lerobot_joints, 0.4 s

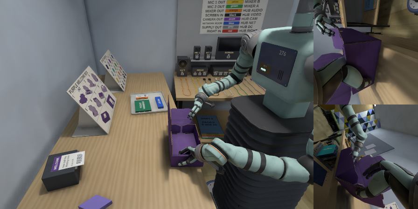R joints -10 36 -23 121 77 -27 -62, 357 -127 85, 59 32 -74, 28 78 56, 38, tips 12 13 105, 17 64 105, 3 64 105. L joints 8 13 -15 100 58 -64 -80, 464 113 20, 70 2 -71, 6 99 8, 3, tips 9 -30 103, 16 -46 104, 2 -47 103. Torso joints 297. Base. Camera 601 625 590, -8 -87 -48, -100 10 -2
{"right_j1.pos": -9.9, "right_j2.pos": 35.6, "right_j3.pos": -23.2, "right_j4.pos": 120.9, "right_j5.pos": 76.9, "right_j6.pos": -26.6, "right_j7.pos": -62.2, "right_grip.pos": 47, "right_thumb_x.pos": 11.6, "right_thumb_y.pos": 13.4, "right_thumb_z.pos": 104.7, "right_index_x.pos": 17.4, "right_index_y.pos": 63.6, "right_index_z.pos": 105.4, "right_middle_x.pos": 3.4, "right_middle_y.pos": 63.9, "right_middle_z.pos": 105.1, "left_j1.pos": 8.1, "left_j2.pos": 12.6, "left_j3.pos": -15.4, "left_j4.pos": 99.8, "left_j5.pos": 58.0, "left_j6.pos": -64.1, "left_j7.pos": -80.3, "left_grip.pos": 4, "left_thumb_x.pos": 9.2, "left_thumb_y.pos": -30.4, "left_thumb_z.pos": 103.2, "left_index_x.pos": 16.2, "left_index_y.pos": -46.5, "left_index_z.pos": 103.7, "left_middle_x.pos": 2.4, "left_middle_y.pos": -46.6, "left_middle_z.pos": 103.4, "t1.pos": 296.9, "forward.pos": 0.0, "left.pos": 0.0, "turn_left.pos": 0.0}

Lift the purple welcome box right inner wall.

{"right_j1.pos": 2.7, "right_j2.pos": 39.9, "right_j3.pos": -31.4, "right_j4.pos": 123.3, "right_j5.pos": 74.0, "right_j6.pos": -40.4, "right_j7.pos": -61.5, "right_grip.pos": 43, "right_thumb_x.pos": 13.6, "right_thumb_y.pos": 16.4, "right_thumb_z.pos": 104.7, "right_index_x.pos": 17.3, "right_index_y.pos": 63.6, "right_index_z.pos": 105.4, "right_middle_x.pos": 3.6, "right_middle_y.pos": 63.6, "right_middle_z.pos": 105.4, "left_j1.pos": 7.9, "left_j2.pos": 12.2, "left_j3.pos": -15.6, "left_j4.pos": 98.9, "left_j5.pos": 57.0, "left_j6.pos": -62.5, "left_j7.pos": -81.7, "left_grip.pos": 0, "left_thumb_x.pos": 16.5, "left_thumb_y.pos": -60.4, "left_thumb_z.pos": 87.2, "left_index_x.pos": 16.7, "left_index_y.pos": -29.1, "left_index_z.pos": 94.9, "left_middle_x.pos": 3.5, "left_middle_y.pos": -38.7, "left_middle_z.pos": 99.7, "t1.pos": 296.5, "forward.pos": 0.0, "left.pos": -0.1, "turn_left.pos": 0.0}
